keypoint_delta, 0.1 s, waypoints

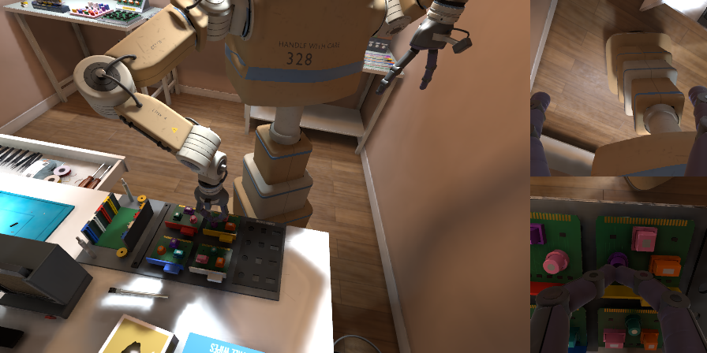R -87 635 412, 1 100 0, 99 -1 -13, 0, tips 0 -9 146, 0 3 145. L 381 251 589, 0 100 0, -93 0 -38, 126, tips 0 75 146, 0 -74 147. Base. Camera 689, 8 72 69, 99 -11 0

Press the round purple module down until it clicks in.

R500509501498500501498500501t500503499i500498500 L500500500 B501500500
